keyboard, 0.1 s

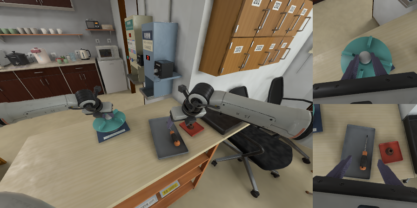R 111 388 389, -10 90 43, 98 0 22, 90. L -305 427 506, -8 82 56, 99 0 14, 41. Base. Camera 531, 0 56 83, 100 0 0

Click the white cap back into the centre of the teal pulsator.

L> f2 s1 x10
